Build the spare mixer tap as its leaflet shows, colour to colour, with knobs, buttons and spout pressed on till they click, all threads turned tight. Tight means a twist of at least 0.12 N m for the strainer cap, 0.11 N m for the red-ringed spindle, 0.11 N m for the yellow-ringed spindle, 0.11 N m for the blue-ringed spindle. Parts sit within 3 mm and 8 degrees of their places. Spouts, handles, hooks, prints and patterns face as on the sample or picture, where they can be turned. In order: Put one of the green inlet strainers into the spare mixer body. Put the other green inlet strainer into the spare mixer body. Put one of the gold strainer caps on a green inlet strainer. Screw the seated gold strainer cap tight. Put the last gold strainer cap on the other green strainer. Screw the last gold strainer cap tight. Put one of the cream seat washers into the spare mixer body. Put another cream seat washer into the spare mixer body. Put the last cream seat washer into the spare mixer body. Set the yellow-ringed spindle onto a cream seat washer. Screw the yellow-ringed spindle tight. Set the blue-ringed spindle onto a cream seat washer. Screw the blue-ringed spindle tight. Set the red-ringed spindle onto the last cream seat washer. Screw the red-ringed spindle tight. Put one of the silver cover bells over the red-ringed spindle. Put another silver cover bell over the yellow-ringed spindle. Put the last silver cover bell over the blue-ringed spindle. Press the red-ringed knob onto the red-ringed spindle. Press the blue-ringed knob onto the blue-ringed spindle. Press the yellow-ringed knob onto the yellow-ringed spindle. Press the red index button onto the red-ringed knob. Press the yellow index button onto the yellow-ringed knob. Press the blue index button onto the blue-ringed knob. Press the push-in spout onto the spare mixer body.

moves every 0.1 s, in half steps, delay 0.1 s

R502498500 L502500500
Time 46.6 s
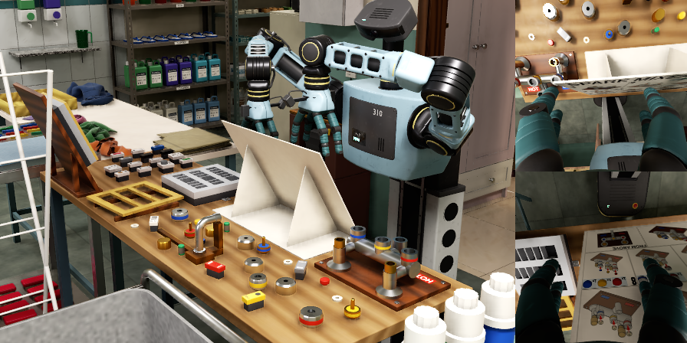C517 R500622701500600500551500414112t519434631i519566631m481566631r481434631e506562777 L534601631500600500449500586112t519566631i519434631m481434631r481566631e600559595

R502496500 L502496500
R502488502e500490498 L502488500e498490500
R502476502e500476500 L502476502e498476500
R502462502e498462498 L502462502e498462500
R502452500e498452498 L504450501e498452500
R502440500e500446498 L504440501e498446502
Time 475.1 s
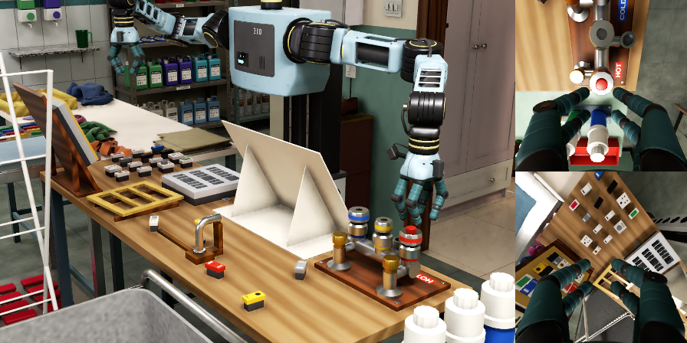C517 R396578773500600500599500484027t519478631i519522631m481522631r481478631e432555833 L581621567500600500582500557031t519524631i519476631m481476631r481524631e596554641

L435480531500536500500
L410480540500548500500e505502505
L393486548502554502500
L382490552502560502500
L376494554502562502500
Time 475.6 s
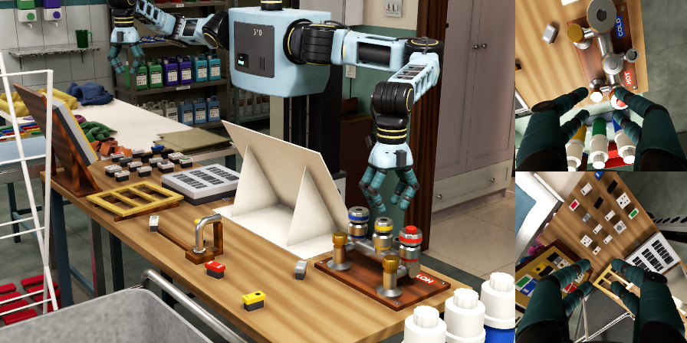C517 R396578773500600500599500484027t519478631i519522631m481522631r481478631e432555832 L564617574500600500595500530034t519525631i519475631m481475631r481525631e597553642

L374496557500562502500
L374498557500562502500e481500474
L374498557500562502500
L374498557500564502500
L377500560502562502500
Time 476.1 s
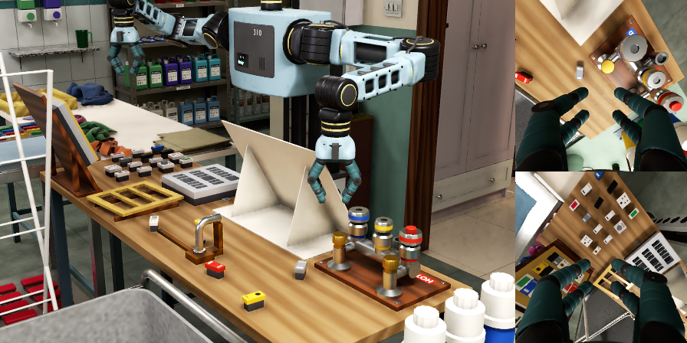C517 R396578773500600500599500484027t519478631i519522631m481522631r481478631e432555832 L537616585500600500599499484034t519525631i519475631m481475631r481525631e594552638

L379504564502562502500
L386508571502562502500
L391514577500562502500
L398518586500562502500
L403524591500562502500
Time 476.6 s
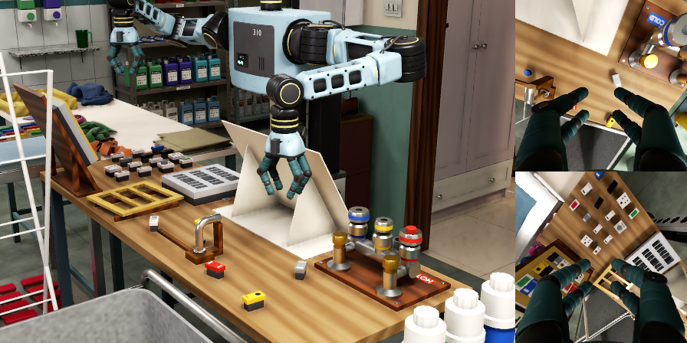C517 R396578773500600500599500484027t519478631i519522631m481522631r481478631e432555832 L514618598500600500583500445034t519525631i519475631m481475631r481525631e583550627

L405526595500562502500
L405526595502562502500
L406526597502562502500e405500454
L406526597502562502500e394500459
L410530596500562502500e382496465
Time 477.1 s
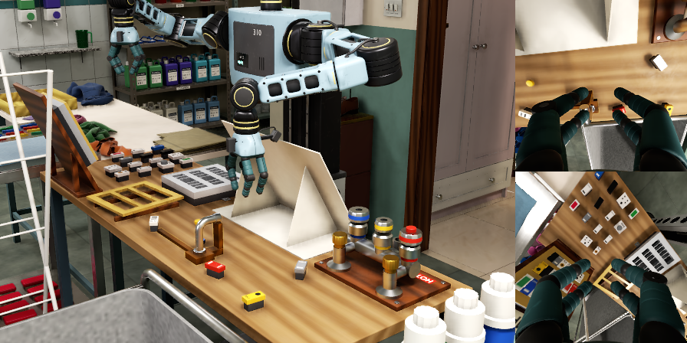C517 R396578773500600500599500484027t519478631i519522631m481522631r481478631e432555832 L491624620500600500546500411034t519525631i519475631m481475631r481525631e567551617

L414534596500562502500e380506475
L418542595500562502500e379512483
L424550597500562502500e376518494
L430560598500562502500
L436566597500562502500
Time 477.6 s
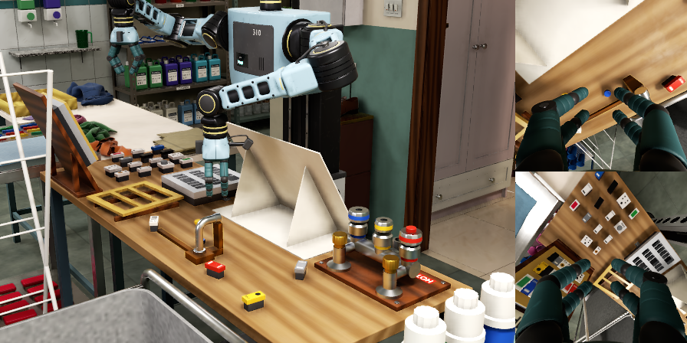C517 R396578773500600500599500484027t519478631i519522631m481522631r481478631e432555832 L472633640500600500501500400034t519525631i519475631m481475631r481525631e541552612

L438570599500562502500
L442570596502560502500
L447566588500556502500
L453556575500548502500
L465542557500536502500
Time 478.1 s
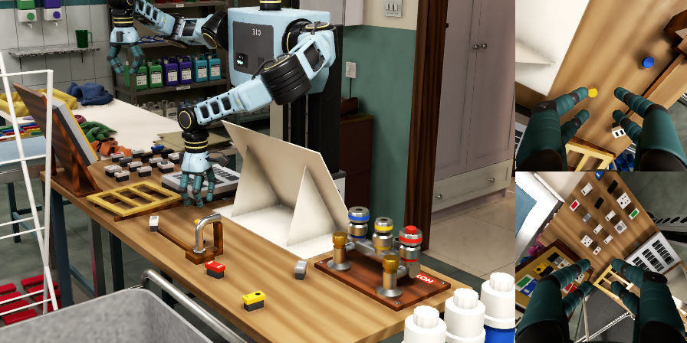C517 R396578773500600500599500484027t519478631i519522631m481522631r481478631e432555833 L460646659501600500461500408034t519525631i519475631m481475631r481525631e516560617

L477530539500526502500
L488516520
hold
hold
hold
hold
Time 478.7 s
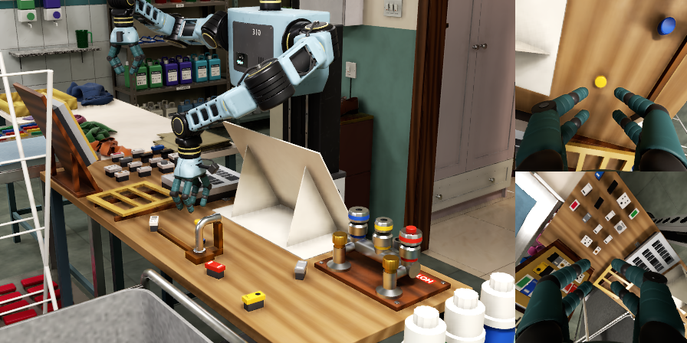C517 R396578773501600500599499484027t519478631i519522631m481522631r481478631e432555833 L454652668500600500444500417034t519525631i519475631m481475631r481525631e507564623

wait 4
L506500499
hold
hold
hold
L504512498
L504526498e495508505
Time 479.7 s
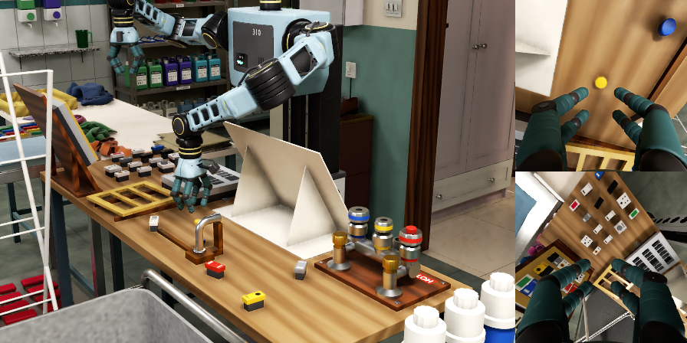C517 R396578773501600500599499484027t519478631i519522631m481522631r481478631e432555833 L455652667500600500444500417034t519525631i519475631m481475631r481525631e507564622

L506542499e491516509
L506550501
L504544501
L504532499
hold
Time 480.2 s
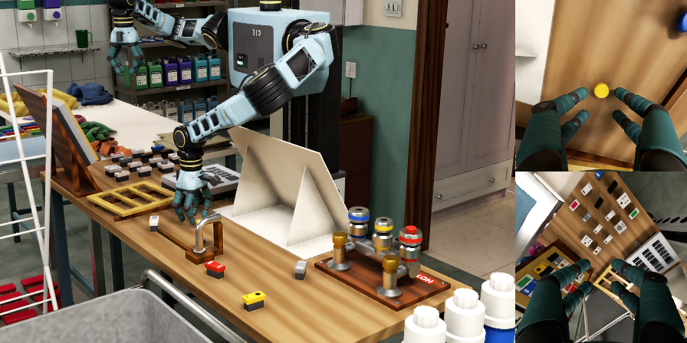C517 R396578773501600500599499484027t519478631i519522631m481522631r481478631e432556832 L455661667500600500444500417034t519525631i519475631m481475631r481525631e506568624

hold
hold
L502500500t500494500i500506500m500506500r500494500
Lt500497500i500502500m500502500r500498500
Lt500495499i500508498m500508498r500492498
Lt500495500i500505500m500505500r500495500
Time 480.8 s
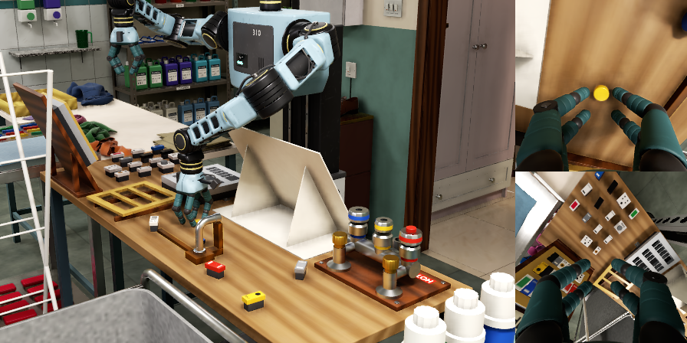C517 R396578773501600500599499484027t519478631i519522631m481522631r481478631e432556832 L455663667500600500444500417027t519522631i519478631m481478631r481522631e506569625

Lr500495500
Lt500496501i500503501m500503501r500497501
Lt500496500i500504500m500504500r500496500
Lt500499500i500501500m500501500r500499500
Lt500496498i500506498m500506498r500494498
Lt500492497i500512496m500510496r500490496
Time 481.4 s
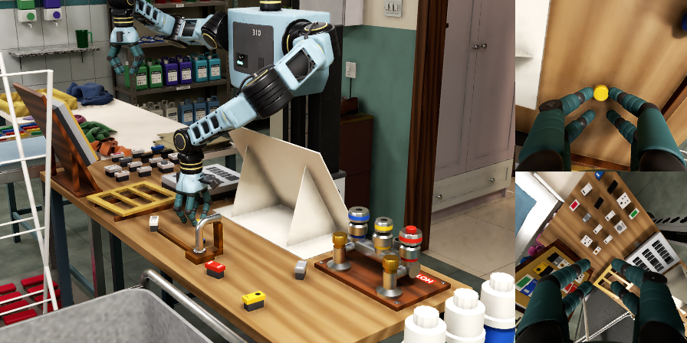C517 R396578773501600500599499484027t519478631i519522631m481522631r481478631e432556832 L455663667500600500444500417017t519516632i519483631m481484631r481515631e506569625

Lt500490496i500515494m500512495r500487495
L504498499
L504494499t500490496i500516494m500507497r500493497
L502482500
L502470500m500506498r500494498
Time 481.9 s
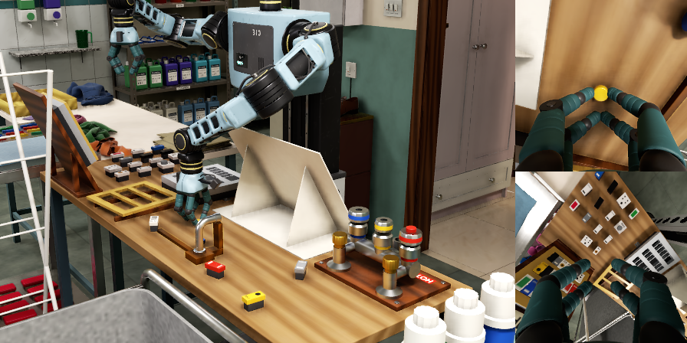C517 R396578773501600500599499484027t519478631i519522631m481522631r481478631e432556832 L455663667500600500444500417015t519515631i519484631m481493627r481506627e506569625

L502456500t500490496i500517493r500494497
L502450500
L504454499m500506497
L502464500
L504478499
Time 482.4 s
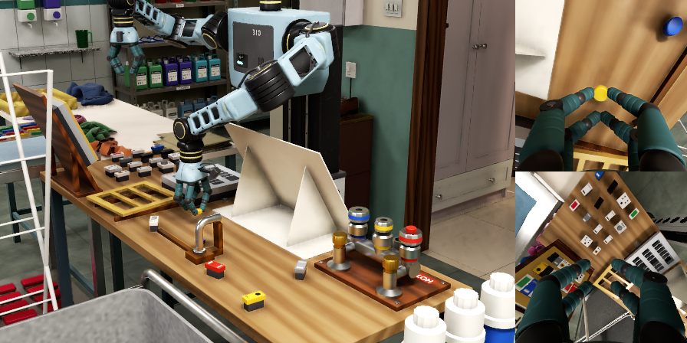C517 R396578773501600500599499484027t519478631i519522631m481522631r481478631e432556832 L455655667500600500444500417014t519515630i519484631m481493628r481505628e507565623

L502490500
hold
hold
hold
L509494491500498500500
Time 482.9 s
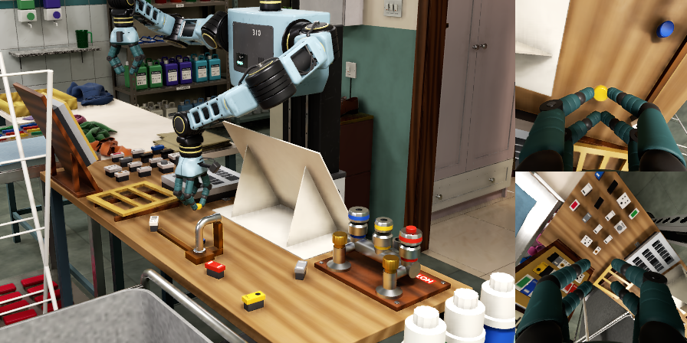C517 R396578773501600500599499484027t519478631i519522631m481522631r481478631e432556832 L455652667500600500444500417014t519515630i519484631m481493627r481506628e507564622

L516486480500492500500
L527472460500484500500
L537462443500476500500
L549450425500468500500e576462464
L557440412500462500500e594456464
